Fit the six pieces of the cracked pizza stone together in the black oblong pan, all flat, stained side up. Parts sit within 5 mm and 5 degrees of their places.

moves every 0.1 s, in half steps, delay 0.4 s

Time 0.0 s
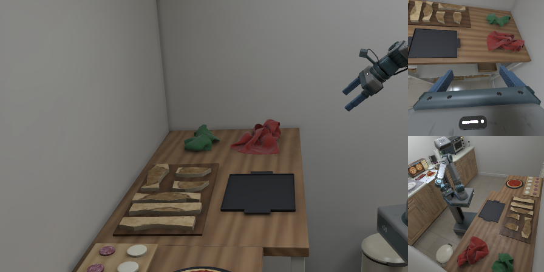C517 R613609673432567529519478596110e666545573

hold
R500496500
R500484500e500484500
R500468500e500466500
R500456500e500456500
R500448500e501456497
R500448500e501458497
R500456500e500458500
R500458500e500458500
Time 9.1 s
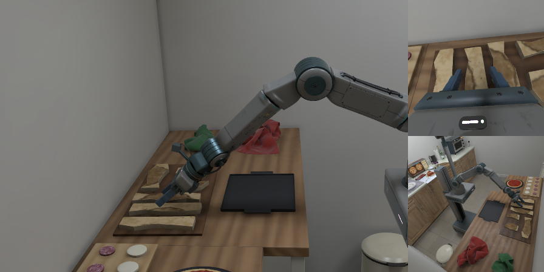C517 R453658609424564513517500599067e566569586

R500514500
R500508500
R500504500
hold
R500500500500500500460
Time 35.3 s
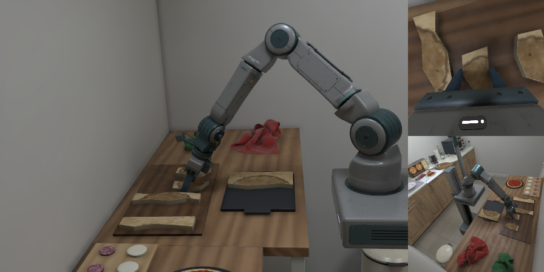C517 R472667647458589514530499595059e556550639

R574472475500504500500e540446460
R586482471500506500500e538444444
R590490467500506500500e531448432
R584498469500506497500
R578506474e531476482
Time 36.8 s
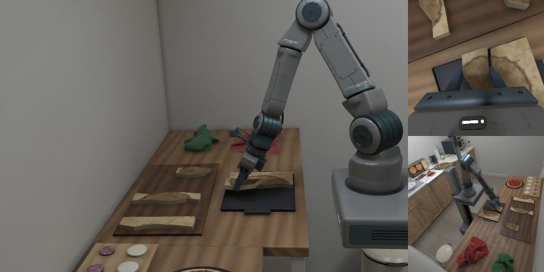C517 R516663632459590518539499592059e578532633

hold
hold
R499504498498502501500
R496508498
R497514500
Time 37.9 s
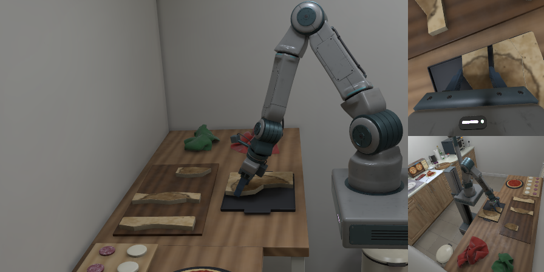C517 R516667632459590518540500592059e575536638

hold
hold
hold
hold
R500500500500498500510
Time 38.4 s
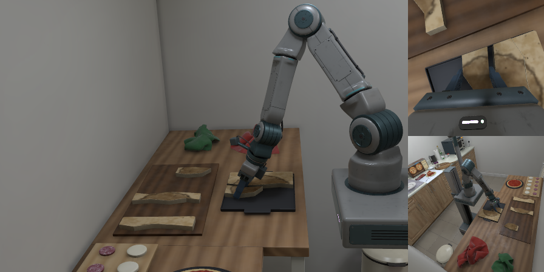C517 R515669632459589518540500592059e574538640

R500500500500498500504
hold
hold
R502498499506502498500
R505492496517502492500
R508488494526500488504
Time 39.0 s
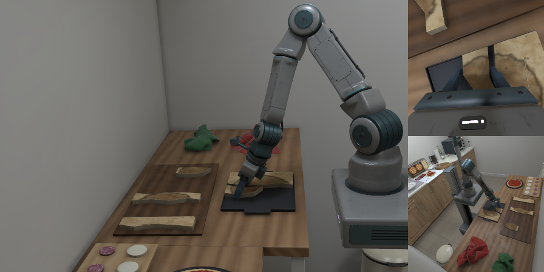C517 R515669632459589518539499592063e574538640

R514486495529500488500
R523490500521502492500
R529494506
R528500511
R518500517
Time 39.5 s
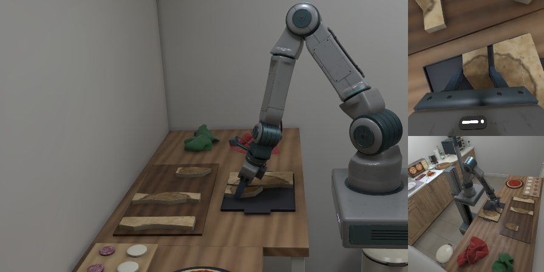C517 R516667631463589528539488591064e570535632

R507500520
R502500516
R501500512
R500500507
hold
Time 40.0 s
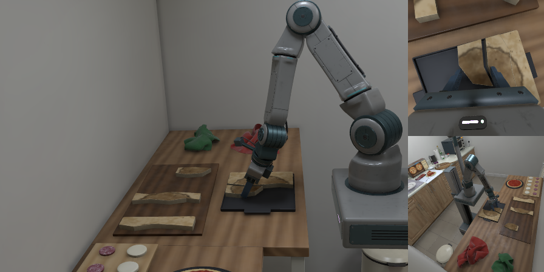C517 R522666633467587536539478589067e570534629

hold
hold
hold
R500492500502500499503
R497482500502500499511
R490472503500498503500
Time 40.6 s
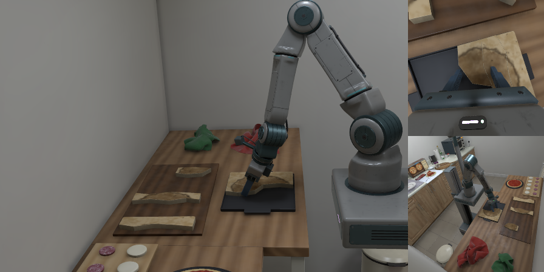C517 R522666635467587536539478589068e571533630

R480466513499496506504
R464462529498492507500
R448464544497490510500
R434474559496486515500
R428482567495484516500
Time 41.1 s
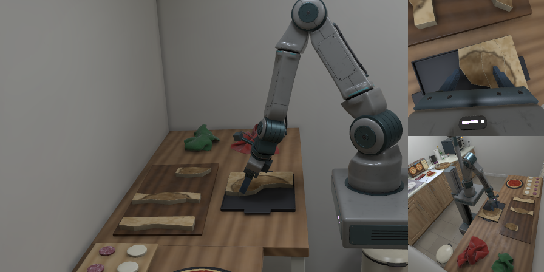C517 R521662636465587536538478590083e574531626

R423488570495484516500
R422492569496484518500
R422496569495484516500
R423500570493482518500
R423504568493482518500
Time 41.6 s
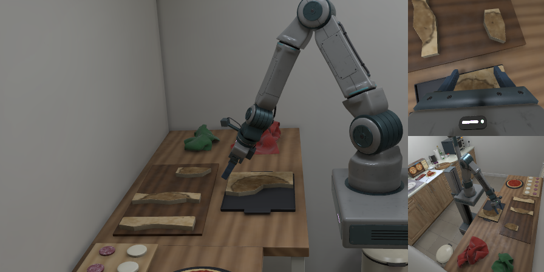C517 R507655648454584529531484594083e579530630

R426508568493484518500
R430514563494486515500
R438520554494486515500
R453522540496490511500
R469520528498494507500
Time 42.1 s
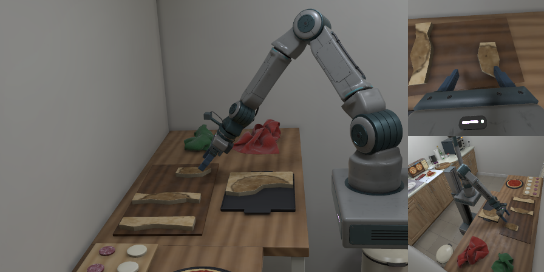C517 R485654668437576515516494599083e580543650

R483516510498496504500
R494512502
hold
R500502500
hold
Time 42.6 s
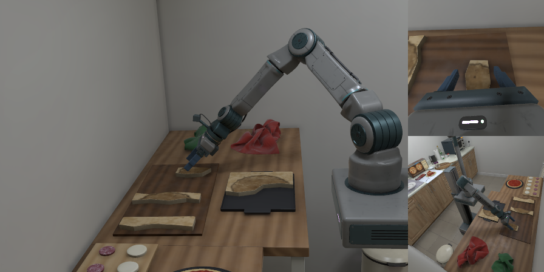C517 R472659680430571506507499600083e579559665

R500502500
hold
hold
hold
R497514500501502502500
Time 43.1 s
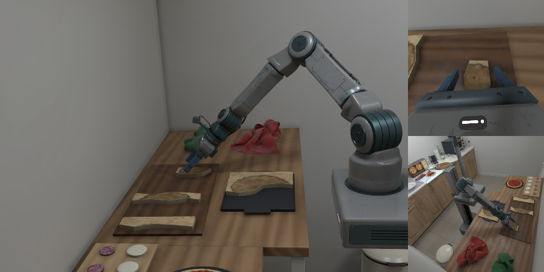C517 R471660680429570505507499600083e579562667

R493526500
R496528501
R497518500
R500510500
R500504500
hold
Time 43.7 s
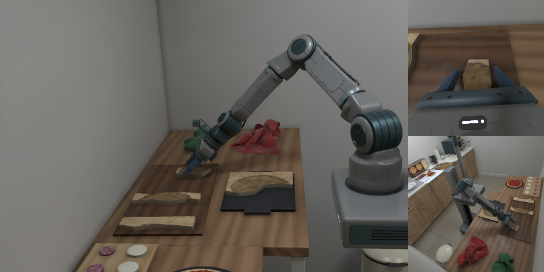C517 R471663680429570506508499600083e578565668

R500500500500500500460
R500500500500500500460
R500500500500500500460
R502500499500500500490
R500500500500500500490
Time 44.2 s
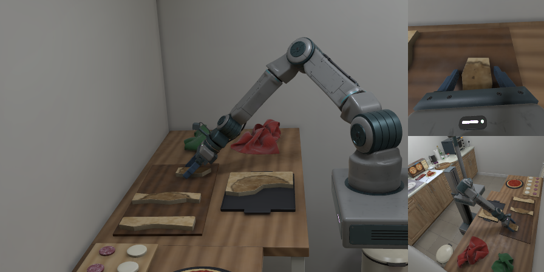C517 R471666680429570506508499600083e578567670

R500500500500500500490
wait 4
R502486499
R503472498500498500500
R507464492500492500500
R513464488500484500500
R518472481500474500500
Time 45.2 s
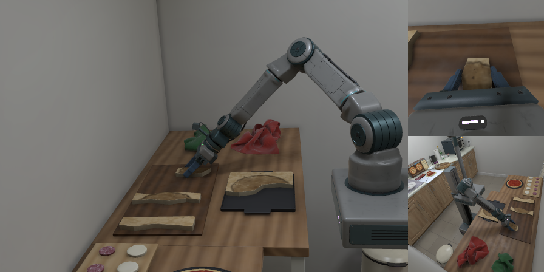C517 R471666680429570506508499600067e578567670

R525482476500468500500
R528490471500464500500
R531492472500462500500
R531494472498460501500
R530494470498460501500
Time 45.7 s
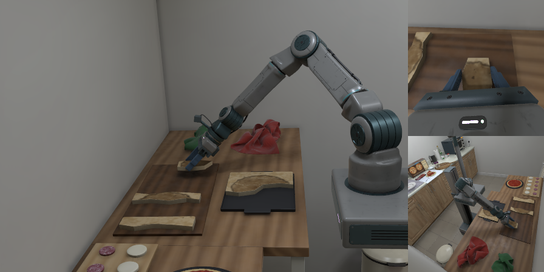C517 R473658678429570498496499600067e582561668

R531494472500460500500
R533492470500462500500
R534494472500462500500
R534494472500460500500
R533494470497460500500
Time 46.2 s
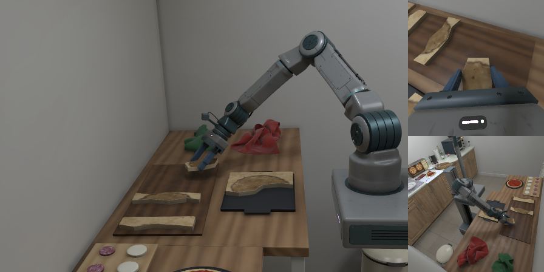C517 R481657670434570474462499592067e589563671

R534496472497462500500e503514508
R534496475500462500500e502514509
R535496474500462500500
R535496474500462500500
R535496474500460500500
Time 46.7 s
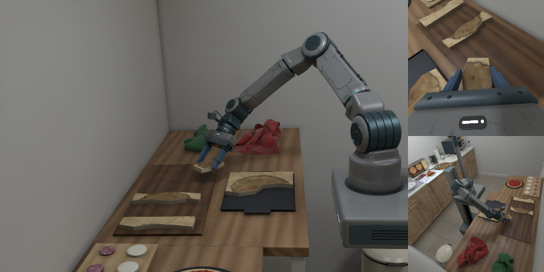C517 R490655662448570451431499573067e591565673

R535496474500460500500
R535498474500462500500
R536498475500462500500
R536498478500460500500
R536498478499460498500
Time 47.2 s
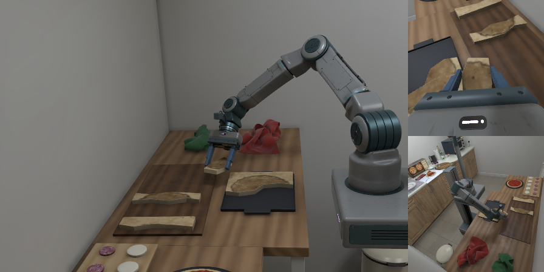C517 R499655655468570436410499544067e590567674

R535498476499462498500e487508500
R536498478500462500500
R539500478500462500500
R536500478500462500500
R536500478500460500500
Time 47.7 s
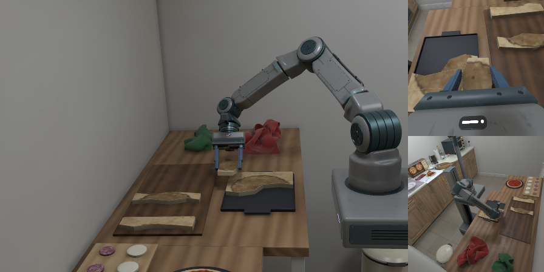C517 R509654649493570429400499509067e586568673

R537500480500460500500
R536502481499462498500e485504496
R536502481499462498500e485504496
R536502481500462500500e485500494
R536502481500460500500
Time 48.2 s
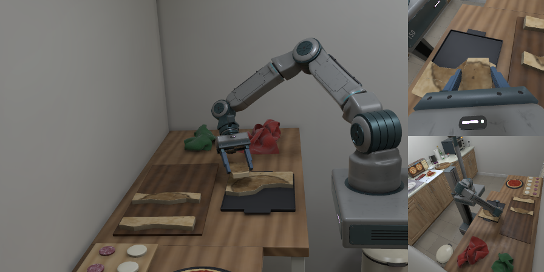C517 R519655643518570431404499474067e583568672

R534502482500460500500
R532502483500462500500
R532502483500462500500
R535504484500462500500
R535504484500462500500e487496492
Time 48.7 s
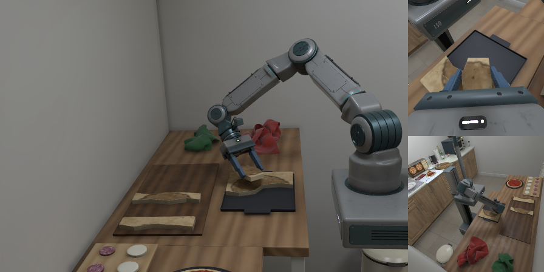C517 R529655638542570442419500441067e579568671

R534504485500460500500e487498492
R531504484500460500500
R531504484500462500500
R531504484500462500500
R529506486500464500500
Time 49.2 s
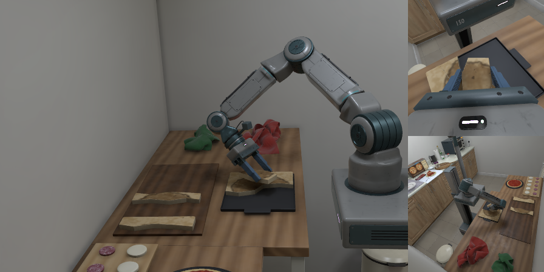C517 R538657633560570460445500417067e574566668

R528508487500466500500e486500491
R522514489500474500500
R515518494500482500500
R508512497500490500500
hold
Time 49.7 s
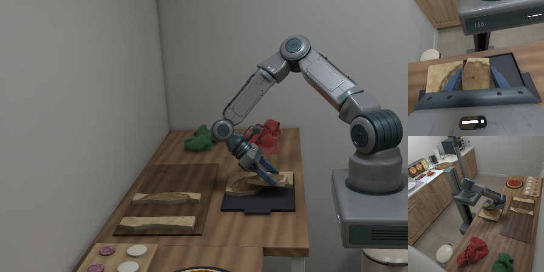C517 R545658630569570482475500403067e570564664

hold
hold
R499504498
R499508498
R500508500
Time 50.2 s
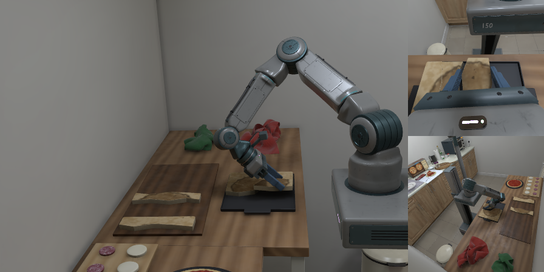C517 R550661628571570495493500400067e568565663

hold
hold
hold
hold
R500506500498498501500
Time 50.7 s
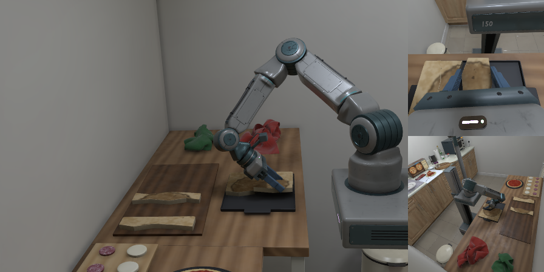C517 R549663627571570495493500400067e567566663

R500514500
R500518500
R500518500
R504512499
hold
R504502499
R502504499
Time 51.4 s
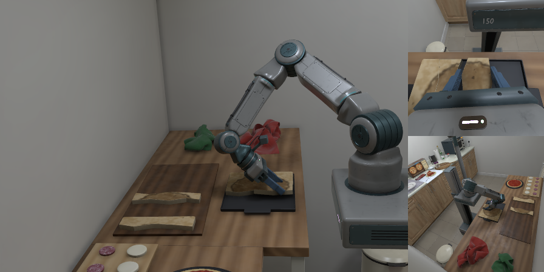C517 R550666628571570495494499400067e566568664

R500504500
hold
hold
hold
hold
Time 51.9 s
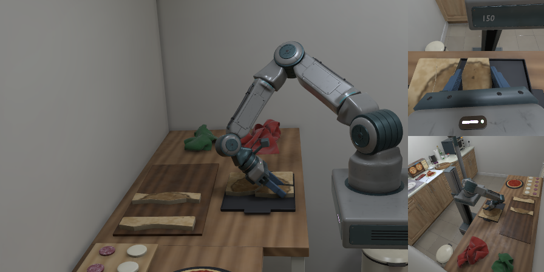C517 R550668627571570495494499400067e566569664

R500502500500500500510
R500502500500500500505
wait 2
R500498500504504499500
R499494498512512499500
R496490498520520497503e498484491
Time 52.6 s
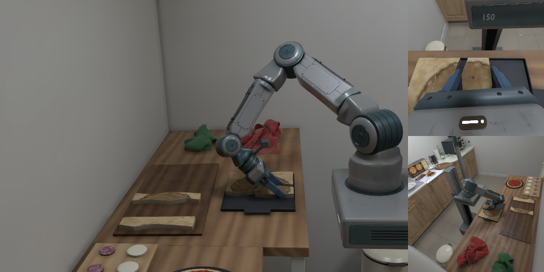C517 R550668627571570495494500400072e566569664

R495488496524524499500e496484488
R496490501522520499500
R500494507513514498500
R501498514506508498500
R502500519
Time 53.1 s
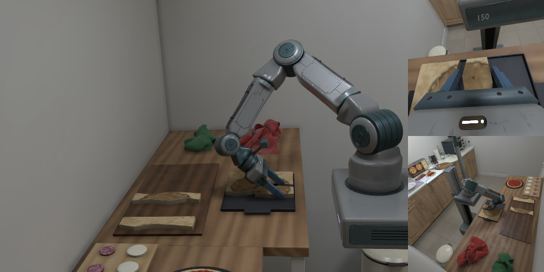C517 R550667627571570495485508401075e565567663

R503500518
R502500516
R501500512
hold
hold
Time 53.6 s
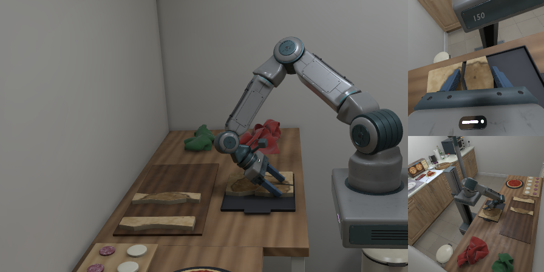C517 R550666630571570494474519405075e565565661

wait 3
R500490500
R498480497500500500504
R494470492500506500500
R488464491500512500506e515482496
R480468493498520501500e516490501
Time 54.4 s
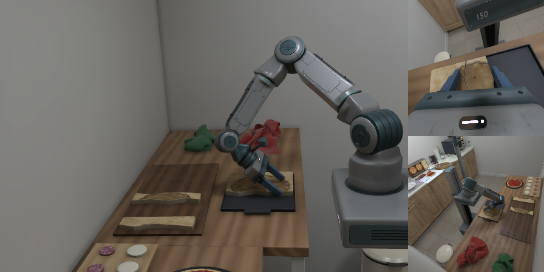C517 R550666632571570495475519405075e566565662

R473478490498530501500e512498506
R467486490498536501500
R464492489497538500500
R463494490497538500500
R461494492498540501500
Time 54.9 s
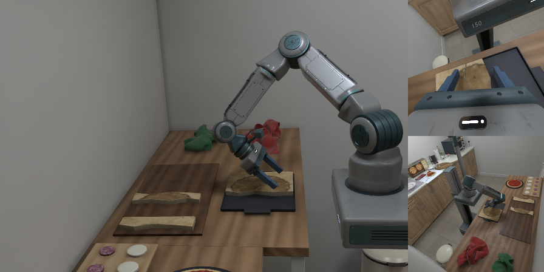C517 R548658630570570489467518407081e569561661

R461494492498540501500e512508513
R461494492498540501500e514510515
R461496492498538501500
R461496492500538503500
R461496492498538504500
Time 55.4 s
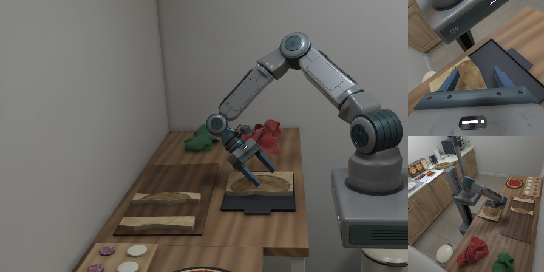C517 R537655627560570462434516427081e571562663

R461494494498540504500
R458496494498540501500
R458496494498540501500e516502508
R458496494500538503500e519500508
R459496496500538503500e518496507
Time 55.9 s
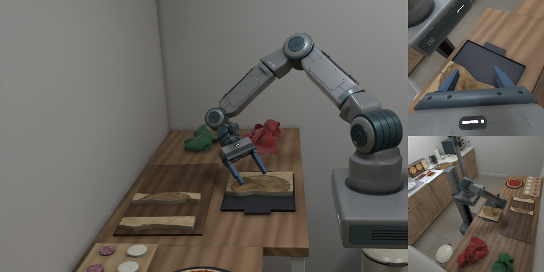C517 R527654625543571444414514451081e574563665

R459496496500540503500e516494505
R458498497500540503500e517494502
R458498497500538503500e516492501
R458498497500538503500e514490499
R458500497500540503500e514490499
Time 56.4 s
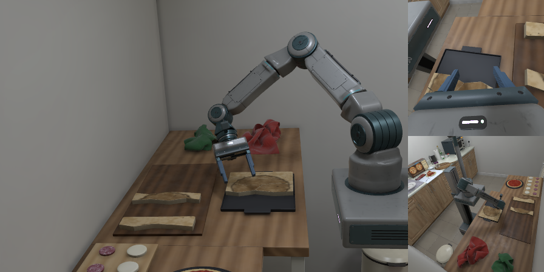C517 R515653624516570431401512489081e578563667

R459500498502540503500e514490499
R457500500502540503500
R460500500500538503500
R458500501500538503500
R458500501501540502500
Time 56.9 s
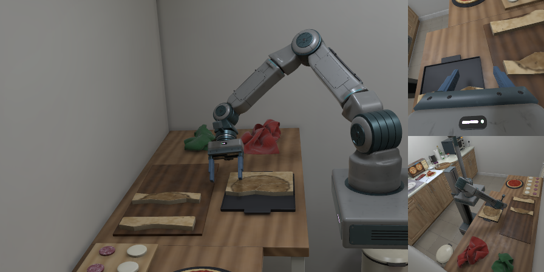C517 R505653623492570429403510521081e581561667

R458502501502540503500
R461502502502538503500
R460502503501538502500
R460502503501540502500
R461504502503540500500
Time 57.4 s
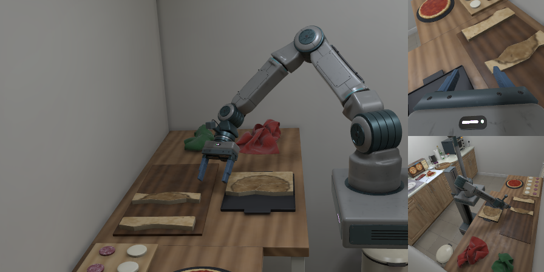C517 R492653623463571439419507558081e583558666

R461502504504540502500
R461504504504538502500
R461504504501538502500
R464504505501538502500
R464504505504540502500
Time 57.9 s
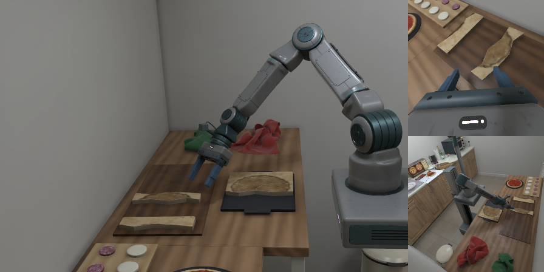C517 R482654624443571458444505583081e581555663

R464504505506540501500
R464506505503538500500e456492465
R464506505503538500500e454494462
R466506505503540500500
R468506504503538500500
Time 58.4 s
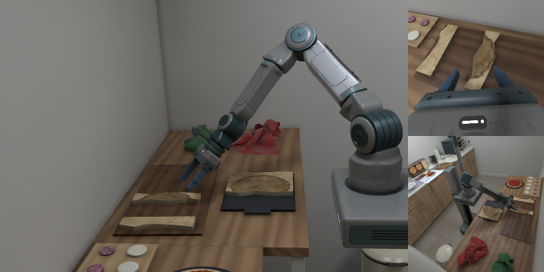C517 R472655625431570482477502597081e574555659

R469510506503534500500
R476514505502526499500
R485518504502520499500
R493512500
hold
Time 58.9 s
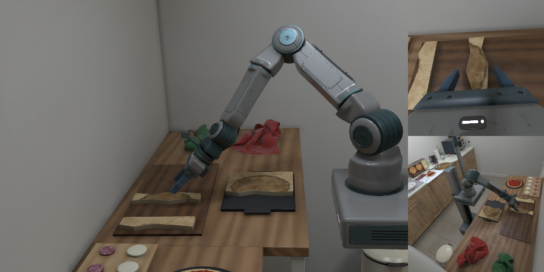C517 R462656627429570508512500599081e562554650

hold
hold
R500504500
R500508500
R500508500
hold
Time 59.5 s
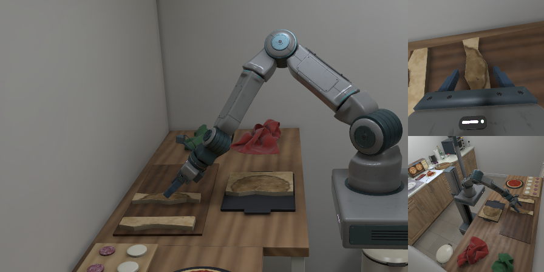C517 R459659627431570517524499597081e556557646

hold
hold
hold
R498514501500502500500
R497526502
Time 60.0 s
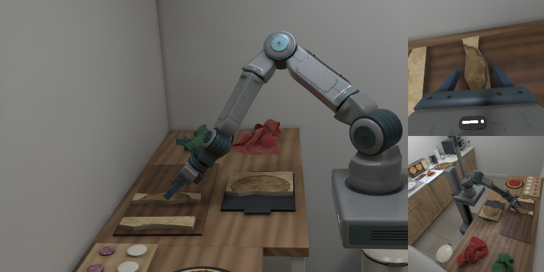C517 R459660627431570517524500597081e555558647

R497528500
R500520500
R500510500501500502500
R500506500
hold
hold
